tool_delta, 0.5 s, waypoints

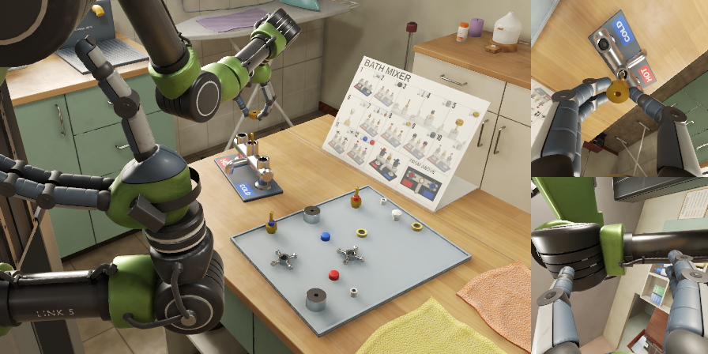R -192 202 422, -72 -69 -5, -69 72 -6, 126, tips 0 -75 146, 12 74 147, -12 74 147. L -31 607 1293, 0 100 -1, -97 0 26, 22, tips 0 20 145, 12 -19 146, -12 -20 146. Base. Camera 1666, 0 53 85, 100 0 0

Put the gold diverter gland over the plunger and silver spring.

R500500500500500500500i500500500m500500500 L493510524500499496486t500488496i500510497m500511496 B500500500
